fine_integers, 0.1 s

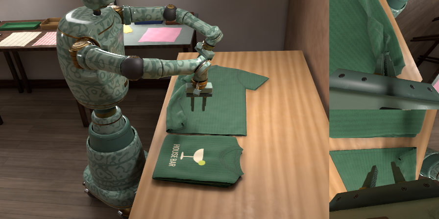R 561 -256 132, -9 0 -100, -98 -18 8, 38. L 510 243 94, -50 0 -87, -61 71 35, 4. Base. Camera 706 -1519 993, -19 81 -56, 98 17 -10
56113,-25623,13202,23684,-19764,-1030,3756,51017,24269,9429,10124,-24473,-2709,396,0,0,0

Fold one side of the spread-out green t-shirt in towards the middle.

56105,-25620,13204,23686,-19767,-1042,3755,52348,24256,8163,10112,-24555,-2696,622,8,11,1
